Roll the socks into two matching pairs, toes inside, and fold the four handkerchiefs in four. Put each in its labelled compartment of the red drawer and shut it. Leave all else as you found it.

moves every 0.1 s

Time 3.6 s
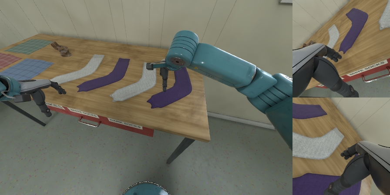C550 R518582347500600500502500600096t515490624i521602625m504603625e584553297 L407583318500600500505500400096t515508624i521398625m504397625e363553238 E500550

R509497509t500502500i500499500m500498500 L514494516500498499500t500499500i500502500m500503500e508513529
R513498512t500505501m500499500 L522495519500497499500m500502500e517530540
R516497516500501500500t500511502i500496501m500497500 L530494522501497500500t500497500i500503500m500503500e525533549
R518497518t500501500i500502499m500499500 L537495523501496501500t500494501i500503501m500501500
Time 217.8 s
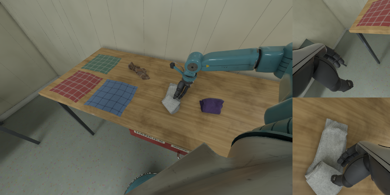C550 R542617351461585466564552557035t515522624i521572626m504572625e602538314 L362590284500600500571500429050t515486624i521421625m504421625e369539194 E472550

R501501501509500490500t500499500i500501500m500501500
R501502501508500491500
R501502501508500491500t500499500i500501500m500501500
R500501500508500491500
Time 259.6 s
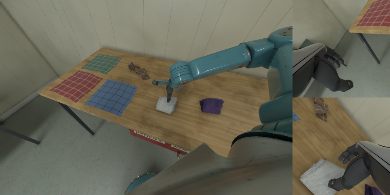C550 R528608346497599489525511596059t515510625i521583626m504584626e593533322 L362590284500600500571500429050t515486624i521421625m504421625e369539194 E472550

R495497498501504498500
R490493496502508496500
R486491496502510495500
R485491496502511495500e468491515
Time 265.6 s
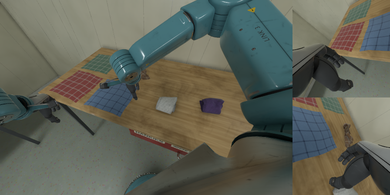C550 R484593338514599494491507599049t515515624i521579625m504580625e545514330 L407592309499600502551502414049t515485624i521421625m504421625e373543229 E472550

R490500508502486506500m500499500 L513500508501502501500
R490500508502486506500 L513501507500502500500
R490499508502487506500 L513500508500502500500
R490500507502488506500 L512501507500502500500
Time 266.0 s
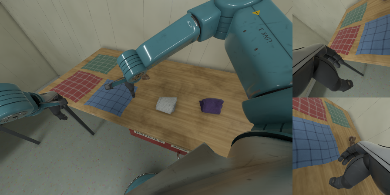C550 R479593341507600499470503595049t515515624i521579625m504579625e550515331 L412593312498600503549503413048t515485624i521422625m504422625e375543235 E472550

R490500507502488505500t500501500i500499500 L511501506500502500500
R491500507502489505500e507501500 L510501506500502500500
R493500507502491505500e508501500 L509500505
R496500504501495503500 L506500503
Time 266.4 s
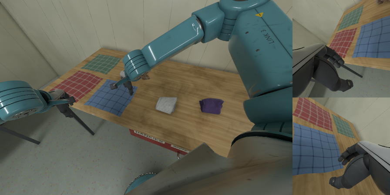C550 R475593344499600503455497589048t515515624i521578625m504579625e554516331 L416593315498600503547503412048t515485624i521422625m504422625e377543239 E472550

hold
R499499501
hold
hold
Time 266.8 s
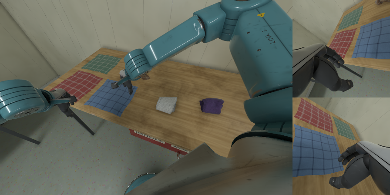C550 R475593345498600503454497589048t515516624i521578625m504579625e554516331 L417593315498600503547503412048t515485624i521422625m504422625e377543239 E472550

B500504496
B502511488
B504520479
B506528471
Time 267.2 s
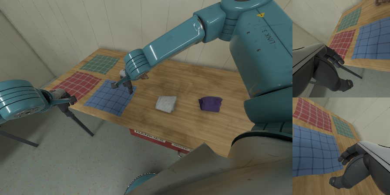C550 R475593345498600503454497589048t515516624i521578625m504579625e554516331 L417593315498600503547503412048t515485624i521422625m504422625e377543239 E472550

B508536464
B510542457
B512548451
B513553445
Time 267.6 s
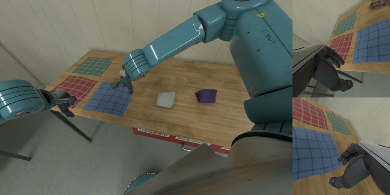C550 R475593345498600503454497589048t515516624i521578625m504579625e554516331 L417593315498600503547503412048t515485624i521422625m504422625e377543239 E472550

B514558440
B516561437
B517563435
B517565433
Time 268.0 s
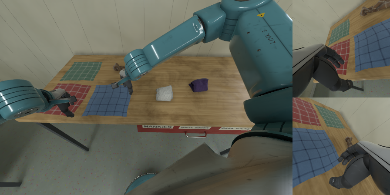C550 R475593345498600503454497589048t515516624i521578625m504579625e554516331 L417593315498600503547503412048t515485624i521422625m504422625e377543239 E472550

B517566431
B517565432
R500500500 B516564434
B516562436
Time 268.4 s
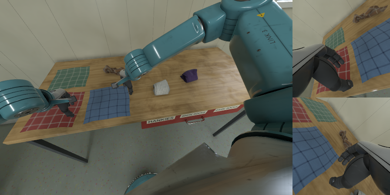C550 R475593345498600503454497589048t515516624i521578625m504579625e554516331 L417593315498600503547503412048t515485624i521422625m504422625e378543239 E472550

B515558439
L500500500 B513553444
B512549450
B510543456
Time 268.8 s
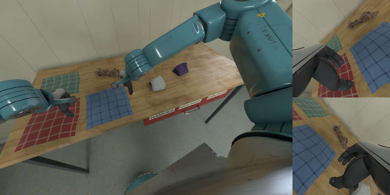C550 R475593345498600503454497589048t515516624i521578625m504579625e554516331 L417593315498600503547503412048t515485624i521422625m504422625e377543239 E472550

B508536462
B507529470
B505522478
B503514486
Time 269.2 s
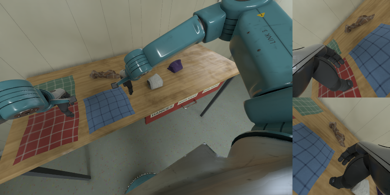C550 R475593345498600503454497589048t515516624i521578625m504579625e554516331 L417593315498600503547503412048t515485624i521422625m504422625e378543239 E472550

B501506494
hold
hold
hold
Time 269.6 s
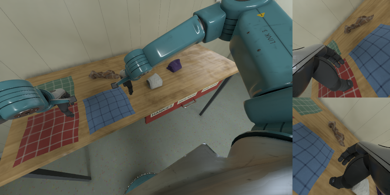C550 R475593345498600503454497589048t515516624i521578625m504579625e554516331 L417593315498600503546503412048t515485624i521422625m504422625e377543239 E472550

hold
hold
hold
E507498
E529495
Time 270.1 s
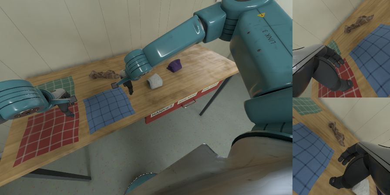C550 R476593345498600503455497589048t515516624i521578625m504579625e555516331 L418593315498600503546503411048t515485624i521422625m504422625e377543240 E472550

E560489
E585485
E593483
E579486
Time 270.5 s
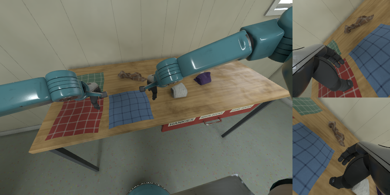C547 R511594345499600503484497599048t515516624i521578625m504579625e582517308 L447594335499600503517503401048t515485624i521422625m504422625e385544275 E490547

E549491
hold
hold
hold
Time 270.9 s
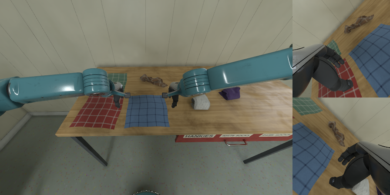C545 R530594341500600503501497600048t515516624i521578625m504579625e594518292 L465594341500600503500503400048t515485624i521422625m504422625e394545293 E500545

hold
hold
hold
R497506507 L505506507
R494513515 L509513514
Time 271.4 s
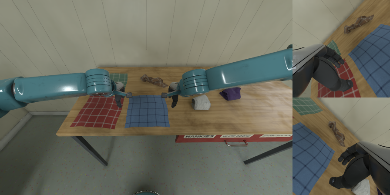C545 R529596343500600503501497600048t515516624i521578625m504579625e593519292 L466596343500600503499503400048t515485624i521422625m504422625e395546294 E500545

R493520520 L511520518
R492522520 L512522519
R493524518 L512524517
R494526517 L511526516
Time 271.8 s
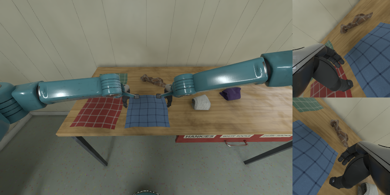C545 R526606351500600503501497600048t515516624i521578625m504579625e587525297 L471606351500600503500503400048t515485624i521422625m504422625e402551297 E500545

R495528515501499500500 L509527513
R495528511 L507528511e511512503
R497527507 L505528507e509511501
R498526505 L503526504e507512500
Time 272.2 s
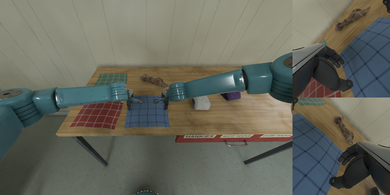C545 R525618355500600503500497600048t515516624i521578625m504579625e582533300 L474618355499600503499503400048t515485624i521422625m504422625e408556298 E500545

R499524502 L501524501
R500521500 L500521500
R500513500 L500514500
R500508500 L500508500
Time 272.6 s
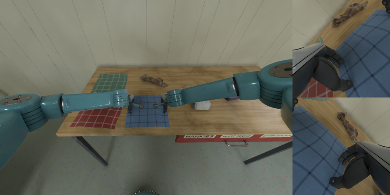C545 R524625355500600504500496600048t515516624i521578625m504579625e581539301 L474625355500600503499503400048t515485624i521422625m504422625e409561298 E500545

R500505500 L500505500
R500505500 L500504500
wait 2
Lt501500500
Rt500502500i500499500m500499500 Lt501498500i500501500m500501500
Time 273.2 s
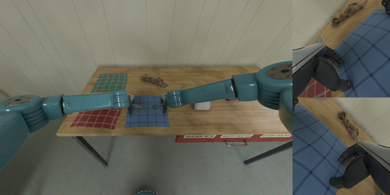C545 R524626356500600504500496600048t515516624i521578625m504579625e580540301 L474626355500600503499503400048t515485624i521422625m504422625e410562298 E500545

Rt500509499i500494499m500497499 Lt501490499i500506499m500503499
Rt500502500i500498500m500499500 Lt502481497i500512499m500506499
Rt501510499i500494500m500496500 Lt502477495i500514497m500508498
Rt500500501i500499500m500499500 Lt501486497i500510498m500507499
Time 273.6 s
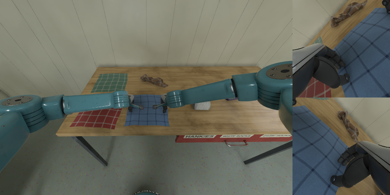C545 R524626355500600503500497600037t515522624i521573625m504576625e580540301 L474626355500600503499503400019t516465621i521435623m504429624e410562298 E500545

Rt500503500i500498500m500499500 Lt499512502i500493501m500499501
Rt500510498i500493499m500496499 Lt499515504i500492503m500498502
Rt500499500i500501500m500499500
Rt500507499i500496500m500497500
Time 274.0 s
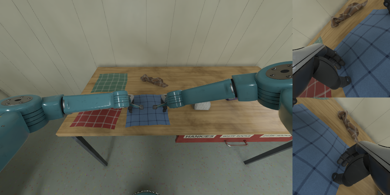C545 R524626355500600504500496600030t515526623i521570625m504573625e580540301 L474626355500600503499503400034t515476624i521428626m504428626e409562298 E500545

Rt500494502i500503501 Lt500504501
Rt500497501i500499500 Lt500500501i500503500m500503500
Rt500499500i500499500m499500500 Lt500496499i500504499m500502499
Rt500501500i500497500m500498500 L500502500t500489498i500507498m500503499
Rm500496500 Lt501480495i500512497m500506498
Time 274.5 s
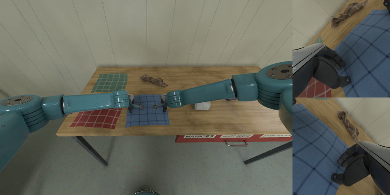C545 R524626355500600504500496600030t515526624i521569625m504572625e580540301 L474626355500600503499503400027t515473624i521432625m504430625e410562298 E500545

Rt500499500i499500500m500501500 Lt502474492i499516496m500508498
Rt500506499i500496499m500499500 Lt502481493m500508498
Rt500501500i500498500m500498500 Lt499513504i500493503m500499502
Rt500502500i500498500m500496500 Lm500497502
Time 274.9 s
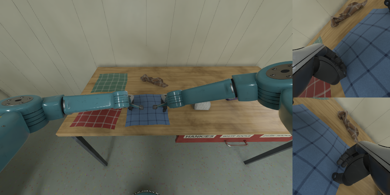C545 R524626355500600504500496600024t515528624i521566625m504570625e580540301 L474627355500600503499503400001t516456619i520443623m504438623e410562298 E500545

Rm500496501 Lm500497502
Rt501508498i500494498m500498499
Rt500500501i500499500m500499500 Lt500504501
Rt500505499i500497499m500498499 Lt500505501i501499500
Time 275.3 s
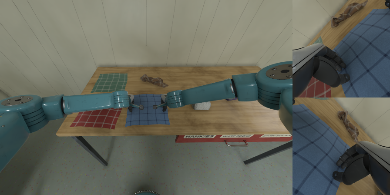C545 R524626355500600504500496600017t516532623i521562624m504566625e580540301 L474626355500600503499503400019t515469624i521435626m504435625e410562298 E500545

Rt501511497i500493498m500495499 Lt500501501i501501500m500502500
Rt499499501i500500501m500497501 Lt500496499i500505499m500502499
Rt500504499i500498500m500499500 Lt501488497i499509497m500504498
Rt499493502i500504502m500501501 Lt501483495i499511496m500505498
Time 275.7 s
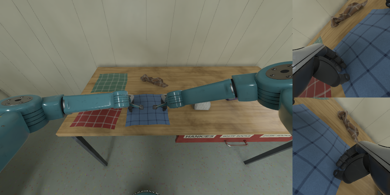C545 R524626355500600504500496600012t516535623i521561625m504563625e580540301 L474626355500600503499503400013t515466623i521440624m504437624e410562298 E500545

Rt499498501i500500501m500498500 Lt501485495i499509497
Rt500501500i500499500m500499500 Lt502483493i500511496m500506498
Rt500499501i500499500m500498500 Lt499511504i501493503m500498502
Lt500506503i500497502m500498502
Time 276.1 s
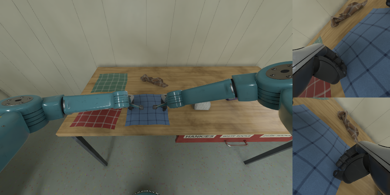C545 R524626355500600504500496600011t515535624i521560625m504562625e580540301 L474627355500600503499503400000t516455620i521445623m504442623e410562298 E500545

Rt500500501i500499501m500498501 Lt499510504i500496502m500498502
Rt500502500i500498500m500499500 Lt500501501
Rt501511497i500492498m500496499 Lt501493498i500504499m500502499
Rt500501500i500499500m500498500 Lt501487495i499508497m500505498
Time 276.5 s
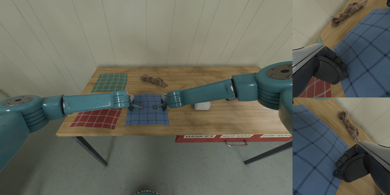C545 R524626355500600504500496600007t516537624i521558625m504559625e580540301 L474626355500600503499503400005t515461623i521442625m504441625e410562298 E500545

Rt500500501i500499500m500498500 Lt502486495i499509497
Rt500498501i500501500 Lt502482492i499512495m501506498
Rt500507498i500494498m500497499 Lt503483492i500513495m501505498
Rt500499500i500500501m500499500 Lt500510503i501497501m500496502
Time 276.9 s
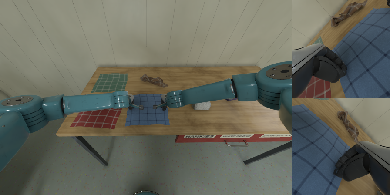C545 R524626355500600504500496600002t516540624i521556624m504557625e580540301 L474626355500600503499503400000t515452620i521445624m505446623e410562298 E500545

Rt499500501i500500501m500498500 Lt501501501i500502499m500499501
Rt499500501i500498501m500496500 Lt500507503i499498501m499498502
Rt500503501i500495500 Lt500502502i500501501m500502501
Rt500504500i500494499m500495500 Lt500501502m500503501
